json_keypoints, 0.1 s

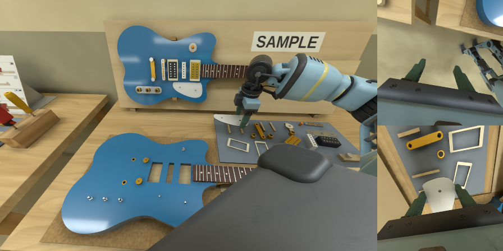R 410 -443 942, 0 0 -100, -82 58 0, 72. L 354 399 1032, 0 0 -100, -59 -81 0, 70. Base. Head -32 45. Camera 187 -43 1303, 60 -37 -71, -53 -85 0
{"right": {"points": [410.7, -442.7, 1061.7, 447.9, -469.6, 941.8, 373.1, -416.8, 941.7]}, "left": {"points": [354.8, 398.9, 1151.7, 327.9, 363.4, 1031.6, 380.9, 435.5, 1031.8]}, "base": [0.0, 0.0, 0.000], "head": [-0.558, 0.785]}

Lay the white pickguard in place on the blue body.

{"right": {"points": [396.6, -379.7, 1060.7, 428.8, -403.1, 940.5, 362.9, -356.6, 940.9]}, "left": {"points": [355.0, 399.1, 1151.5, 328.2, 363.7, 1031.4, 380.9, 435.5, 1031.5]}, "head": [-0.555, 0.785]}
